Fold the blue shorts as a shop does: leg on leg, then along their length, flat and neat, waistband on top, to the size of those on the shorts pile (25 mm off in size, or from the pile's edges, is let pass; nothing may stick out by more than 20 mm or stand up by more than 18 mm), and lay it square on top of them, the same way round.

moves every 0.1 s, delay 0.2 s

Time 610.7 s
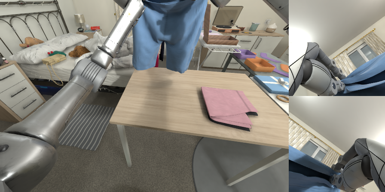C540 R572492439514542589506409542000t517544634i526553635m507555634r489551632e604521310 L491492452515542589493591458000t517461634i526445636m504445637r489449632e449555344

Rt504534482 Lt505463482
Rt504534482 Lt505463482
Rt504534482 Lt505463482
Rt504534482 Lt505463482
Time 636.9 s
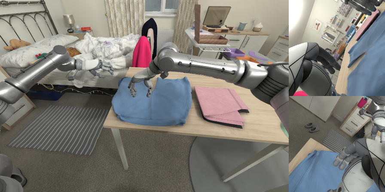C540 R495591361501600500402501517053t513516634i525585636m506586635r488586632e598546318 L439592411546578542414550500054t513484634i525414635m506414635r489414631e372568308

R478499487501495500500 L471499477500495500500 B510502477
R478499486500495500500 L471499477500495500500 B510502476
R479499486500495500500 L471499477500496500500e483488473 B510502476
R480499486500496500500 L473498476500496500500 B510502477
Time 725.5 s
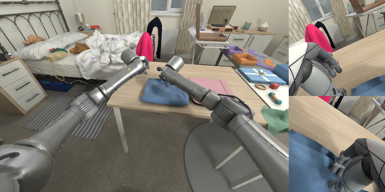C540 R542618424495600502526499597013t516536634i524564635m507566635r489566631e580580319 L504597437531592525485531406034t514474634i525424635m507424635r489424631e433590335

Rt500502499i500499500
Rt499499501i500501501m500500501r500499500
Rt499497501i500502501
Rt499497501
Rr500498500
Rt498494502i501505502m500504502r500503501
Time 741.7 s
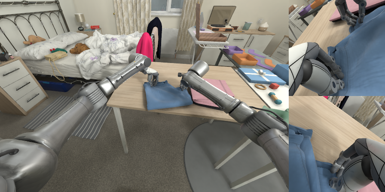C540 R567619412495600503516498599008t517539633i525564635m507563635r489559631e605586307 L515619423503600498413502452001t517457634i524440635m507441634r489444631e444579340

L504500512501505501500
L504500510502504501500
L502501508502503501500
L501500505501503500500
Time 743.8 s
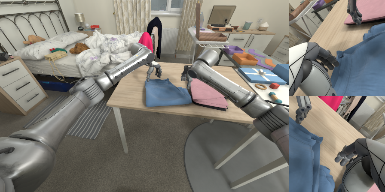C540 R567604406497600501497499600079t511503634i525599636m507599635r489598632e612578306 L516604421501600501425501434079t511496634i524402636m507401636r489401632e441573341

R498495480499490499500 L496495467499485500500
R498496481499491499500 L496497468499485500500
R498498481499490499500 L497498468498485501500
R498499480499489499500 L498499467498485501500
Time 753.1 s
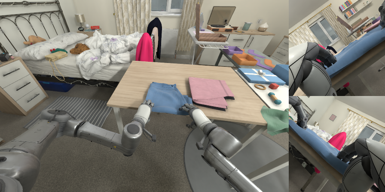C540 R557626353480578559475438574078t511504634i525599635m507598635r489598632e620630236 L508626361519578560477562425076t511494634i525403635m507403635r489402631e405599323

R499500500502500501500t501504500i500494500m500495500r500496500 L500500500502500499500t501495500r500505500
R498500500503500501500t501504500i500494500m500495500r500496500 L500500500502500499500t501495500m500505500r500505500
R498500500t501504500i500494500m500495500r500496500 L500499500502500499500m500505500r500505500
R498499500502500501500t501504500i500494500m500495500r500495500 L501499499503500499500t501496500m500505500r500505500
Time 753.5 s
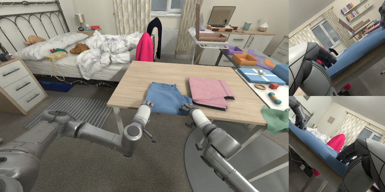C540 R556625354479576562476435572069t512509634i525595635m507594635r489594632e618632235 L508626361520576563478566428068t512487634i525402635m507405635r489408631e405600322

R499499500503500501500t501504500i500494500m500495500r500495500 L501499499503500499500m500505500r500505500
R499499500503500501500t501504500i500495500m500495500r500495500 L500499500503500499500t500497500m500505500r500505500
R498499499503500501500t501504500i500495500m500495499r500495500 L500498500503500499500t500497500m500505500r500505500
R498499499t501504500i500495500m500495499r500495500 Lm500505500r500505500
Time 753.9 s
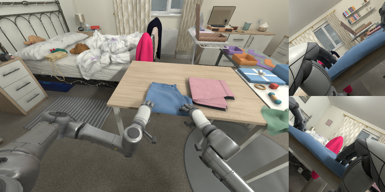C540 R556625354478573565477431569059t513514634i525590635m506590636r489589632e615634233 L508625361521573566479569431061t513483634i525402635m507408635r489412631e405601321

R499499500503500501500i500495500m500495500r500495499 L500498500502500499500t500498501m500505500r500505500
R499498501503500501500t501503500i500495500m500495500r500494499 L500498500503500499500t500498501m500505500r500505500
R499498501503500501500t500503500i500495500m500495500r500495500 L501498501503500499500t500498500m500505500r500505500
R499498501503500501500t501503500i500495500m500495500r500495500 L501498501503499499500t501496500m500505500r500505500
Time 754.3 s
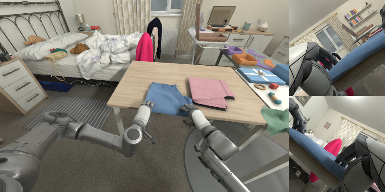C540 R555624354477570568478428566050t513519634i525586635m506585635r489584632e613635232 L508625362521570568479571433056t514480634i525402635m507413635r489417632e405601321

R499499501t501503500i500495500m500495500r500495500 L500498501503499499500m500506500r500506500
R499498500503500500500t500503500i500495500m500495500r500495500 L500498500503500499500t501497500m500506500r500506500
R499498500503500501500t500503500i500495500m500495500r500495500 L500499500503500499500t501497500m500506500r500506500
R499498500503500501500t500503500i500495500m500494500r500495500 L500498500503500499500t501497500m500506500r500506499
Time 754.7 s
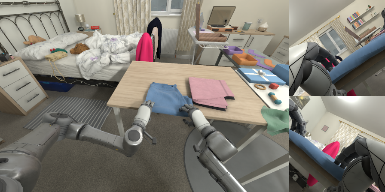C540 R555624355476567570479426563042t514522634i525581635m506580636r489578631e610637231 L509624363522567571481575436050t514476634i525402635m506418636r489422632e406602321

R499498501503500501500t501503500i500495500m500494500r500494500 L501498500503500499500t501497500m500506499r500507499
R499498501503500501500t501503500i500495500m500494499r500494500 L501498501t501497500m500507499r500506499e501497503
R498498499503500501500t501503500i500495500m500494499r500494500 L500498500502500499500t501497500m500507499r500506500
R498498498503500501500t501503501i500495500m500494500r500494499 L499498498503500499500t501497500r500505500
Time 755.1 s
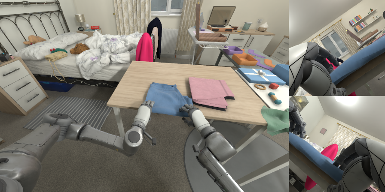C540 R554623356475563573479423560033t514526634i525576636m506575636r489573632e608639230 L509623363523563574482577440044t515473634i525402635m506424636r489428632e406603321

R498497497503500501500t501503501i500494500m500495500r500493499 L499498497503500499500t501497500m500506500r500505500
R499497497502500501500t501504500i500494500m500494500r500494499 L500498497503500499500t501497500m500506500r500506499
R499498497t501506500i500494500m500494500r500494500 L500498497t501497500m500506499r500506499
R499499497t501506499i500493499m500494499r500495500 L500498496t501497500m500507499r500506500
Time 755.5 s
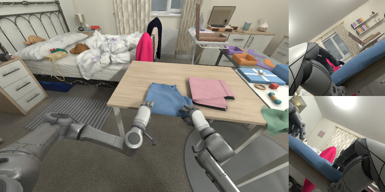C540 R554622356474560576480420557024t515529635i525570636m506569636r489566632e605640228 L509622363523560576483580442037t515469634i525402635m506430636r489433632e406603321

R499499497t501506500i500493499m500493499r500494500 Lt501497500m500507499r500505500
Rt501506500i500493500m500493499r500493499 Lt501496500r500506500
Rt501506500i500494500m500493499r500493499 Lm500507499r500507499
Rt501508499i500492499m500492498r500492499 Lt501495500m500507499r500507499
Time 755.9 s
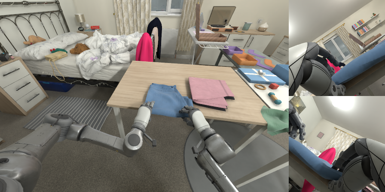C540 R553621355474559576481419556014t516534635i525564636m506564636r489562632e604641227 L509621362524559577483581444032t516467634i525402635m507435636r489439632e406603321

R500501500500500500500t501503499i499490498m500497498r500497499 Lt501495500m500502499r500508499
Rt501511497i498492497m500494497r500495498 Lt501494499r500503499
Rt502520494i497488496m499492497r500494497 Lt501493499r500502498
Rt503528491i497485494m499490496 Lt501493499
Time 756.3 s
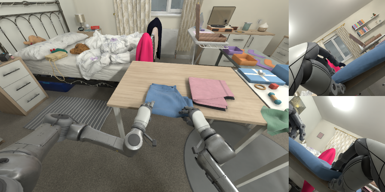C540 R553621355474559576481419556010t516535636i526561637m507561637r489559633e604641228 L509621362524559577483581444029t516465635i525402635m507437637r489442633e406603321

Rt503526491
Rt503525491
Rt503524491 Lt501491497i500506501m499506498r500486499
Rt503524491 Lt502483494i500511501m499508497
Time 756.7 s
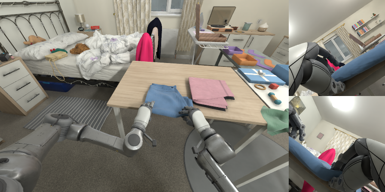C540 R553621355473558577481419555005t516538635i527559637m506561637r488558633e604641228 L509621362524559577483581444026t516461635i525402635m507435637r489441632e407603321

Rt503524491 Lt502478491i499514500m499510496
Rt503524491 Lt502481492
Rt503524491 Lt501483493i500506499m500513495r500503499
Rt503524491 Lt501485494m500515495
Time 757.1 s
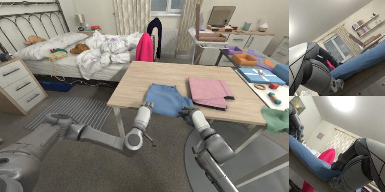C540 R553621355473558577481419555005t516538635i527559637m506561637r488558633e604641228 L509621362524559577483581444014t518454633i525413636m506433637r489428631e407603321

Rt503524491 Lt501485494i500502500
Rt503524491 Lt501485494i500502500r500502500
R498502500t503524491 L497500500t501484494m500516494
R494502501t503524491 L493500501t501484493m500517494
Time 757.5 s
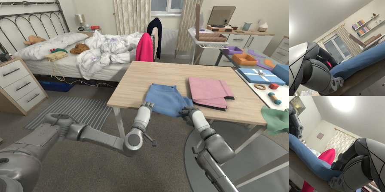C540 R553621355473558577481419555005t516538635i527559637m506561637r488558633e604641228 L509621362524559578483581444009t518451632i524419635m506432638r489431631e407603321

R488501501t503524491 L488500502t501484493i500502499r500501500
R483501502t503524491 L483499503t501484493m498518493r500502500
R480500503t503524491i495485494m500490496 L480498503t501484493m498519493e481488497
R480500503t503524491 L479498503t501484493i500501500
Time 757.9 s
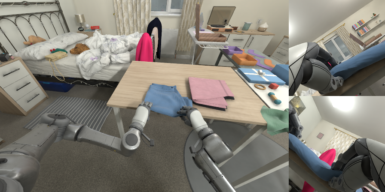C540 R551621355474558577481419555005t516538635i527559637m506560637r488558632e602642229 L507621363524559577483581444007t519450632i524421635m508432639r489432631e404602320

R483499503t503524491 L482498503t501484493r500502500
R486499502t503525491 L486498502t501483493
R491500501t503525491 L491498501t501483493
Rt503525491 Lt501483493i500502500
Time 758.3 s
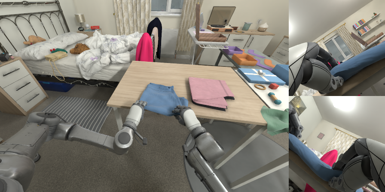C540 R543620356474559577481419556004t516538635i525559637m507559636r489556632e596644231 L498621364524559577483581444007t519450633i524422634m508433639r489434631e396598318

Rt503525491i497484494 Lt502482493m498519493r500502499
Rt503525491 Lt502482493
Rt503525490 Lt502482492i500503499m499520492
Rt503525490i498483493 Lt502481492m500520492r500501500
R500501500t501517494i499491496m500497498r500503501 L500500499t500490496i500499501m500513495r500495502
